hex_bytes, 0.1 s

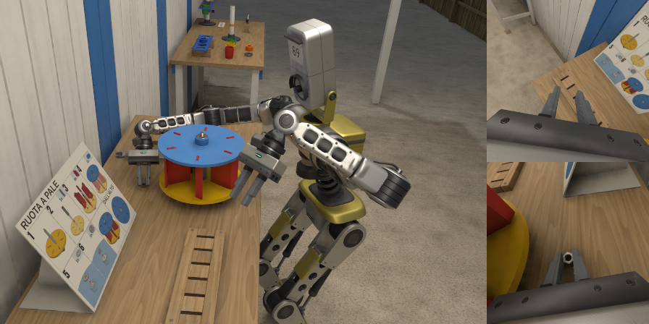R -313 899 1389, 9 71 -70, -99 0 -13, 18. L 27 605 890, -48 77 -43, -67 0 74, 30. Base. Camera 1766, 3 50 87, 100 -6 0

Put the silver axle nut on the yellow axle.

89682D75F800800800FF9800800800800800800BAD800800800
